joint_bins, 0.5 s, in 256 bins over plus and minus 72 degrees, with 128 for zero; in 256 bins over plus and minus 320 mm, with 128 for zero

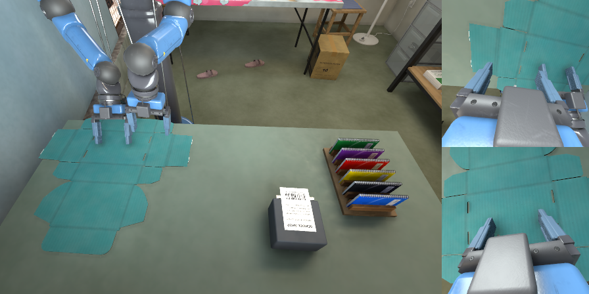R joints -47 -6 83 -35 -50 59, 434 17 861, 66 5 -75, 8 -100 0, 94. L joints -5 -5 106 5 -92 8, 433 167 937, 14 -9 -99, 3 -99 10, 94. Torso joints 834. Base. Camera 880 422 1455, -60 -4 -80, -8 100 1

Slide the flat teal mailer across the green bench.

128 120 149 145 115 90 146 121 132 121 126 129 135 255 128 128 128 128
